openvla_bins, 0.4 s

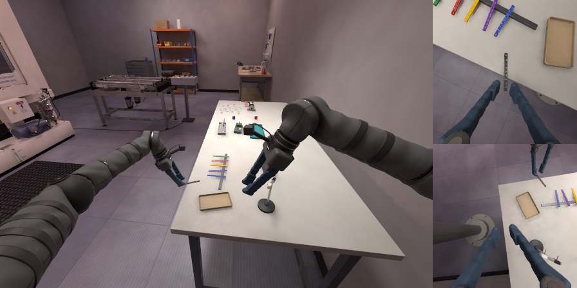R 98 126 518, -42 76 50, 10 -50 86, 22. L -174 179 834, 37 77 52, 15 50 -85, 24. Camera 601, 0 -86 -51

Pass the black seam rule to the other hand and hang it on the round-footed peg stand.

128 128 128 128 128 128 44 127 138 132 128 107 116 37
